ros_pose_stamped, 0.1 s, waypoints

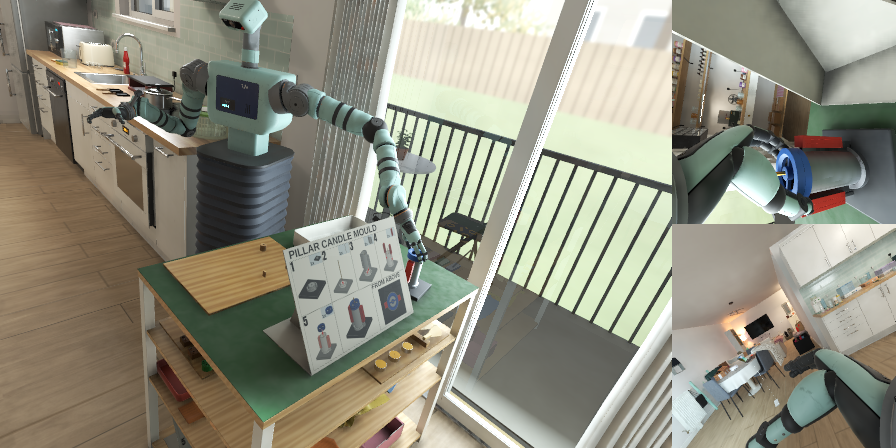R 370 -324 330, 72 66 -20, 68 -73 3, 81, tips 13 -10 103, 18 89 104, 3 90 105. L 225 810 131, -34 34 -88, -70 -71 -1, 59, tips 12 -3 105, 20 -75 105, 5 -75 105. Base. Camera 1422 911 723, -87 -28 -42, -37 92 16
right_pose: {position: {x: 0.3703, y: -0.3241, z: 0.3299}, orientation: {x: -0.720, y: -0.290, z: -0.591, w: 0.220}}
right_gripper: {position: 0.0806}
right_thumb: {thumb_x: 0.0126, thumb_y: -0.0103, thumb_z: 0.1033}
right_index: {index_x: 0.0178, index_y: 0.0890, index_z: 0.1043}
right_middle: {middle_x: 0.0034, middle_y: 0.0896, middle_z: 0.1053}
left_pose: {position: {x: 0.2246, y: 0.8104, z: 0.1306}, orientation: {x: -0.896, y: 0.369, z: 0.227, w: 0.097}}
left_gripper: {position: 0.0593}
left_thumb: {thumb_x: 0.0118, thumb_y: -0.0033, thumb_z: 0.1047}
left_index: {index_x: 0.0200, index_y: -0.0754, index_z: 0.1053}
left_middle: {middle_x: 0.0055, middle_y: -0.0751, middle_z: 0.1053}
base: {forward: 0.0000, left: 0.0000, turn_left: 0.000}

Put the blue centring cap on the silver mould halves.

right_pose: {position: {x: 0.3704, y: -0.3246, z: 0.3298}, orientation: {x: -0.719, y: -0.290, z: -0.591, w: 0.220}}
left_pose: {position: {x: 0.2250, y: 0.8103, z: 0.1314}, orientation: {x: -0.897, y: 0.366, z: 0.232, w: 0.092}}
left_gripper: {position: 0.0649}
left_thumb: {thumb_x: 0.0119, thumb_y: -0.0014, thumb_z: 0.1046}
left_index: {index_x: 0.0200, index_y: -0.0787, index_z: 0.1053}
left_middle: {middle_x: 0.0055, middle_y: -0.0785, middle_z: 0.1053}
base: {forward: -0.0001, left: 0.0001, turn_left: 0.000}
